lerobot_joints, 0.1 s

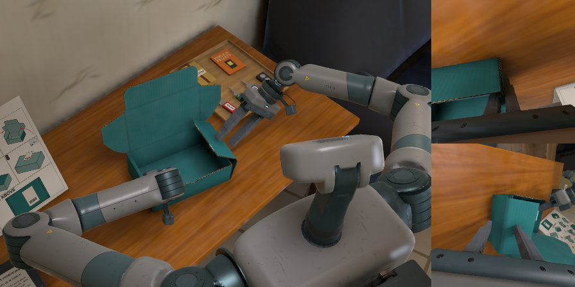R joints 62 50 -72 93 -70 60 -150, 617 -167 87, 0 71 -71, 1 71 71, 58. L joints 67 31 -96 119 28 -87 92, 605 103 26, 59 1 -81, 1 100 2, 9. Torso joints 697. Base. Camera -324 468 1420, 54 -34 -77, -49 -87 5
{"right_j1.pos": 61.9, "right_j2.pos": 49.7, "right_j3.pos": -71.9, "right_j4.pos": 93.2, "right_j5.pos": -70.1, "right_j6.pos": 59.9, "right_j7.pos": -150.0, "right_grip.pos": 46, "left_j1.pos": 67.3, "left_j2.pos": 31.2, "left_j3.pos": -95.8, "left_j4.pos": 119.4, "left_j5.pos": 28.1, "left_j6.pos": -86.7, "left_j7.pos": 92.5, "left_grip.pos": 7, "t1.pos": 697.2, "forward.pos": 0.0, "left.pos": 0.0, "turn_left.pos": 0.0}

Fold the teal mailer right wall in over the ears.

{"right_j1.pos": 63.6, "right_j2.pos": 47.6, "right_j3.pos": -74.0, "right_j4.pos": 93.3, "right_j5.pos": -71.0, "right_j6.pos": 58.2, "right_j7.pos": -147.6, "right_grip.pos": 46, "left_j1.pos": 67.4, "left_j2.pos": 30.6, "left_j3.pos": -96.3, "left_j4.pos": 118.9, "left_j5.pos": 28.1, "left_j6.pos": -87.4, "left_j7.pos": 92.0, "left_grip.pos": 0, "t1.pos": 696.6, "forward.pos": 0.0, "left.pos": 0.2, "turn_left.pos": 0.0}
